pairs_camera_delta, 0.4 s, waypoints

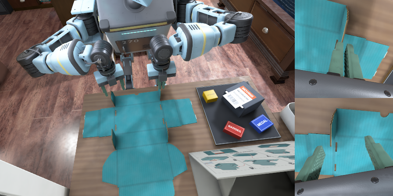R -149 -36 792, 7 60 80, 91 -37 20, 70. L 63 -55 786, 7 59 80, 99 -14 1, 5. Base. Camera 708, -7 -60 -80

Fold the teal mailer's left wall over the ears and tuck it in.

R: position x=+1 y=+0 z=+1 rotation rx=-3.6 ry=-29.3 rz=-38.6 grip=+1 | L: position x=+90 y=+31 z=-12 rotation rx=+0.0 ry=+0.0 rz=+0.0 grip=-5 | base forward=+0 left=+0 turn_left=+0.0
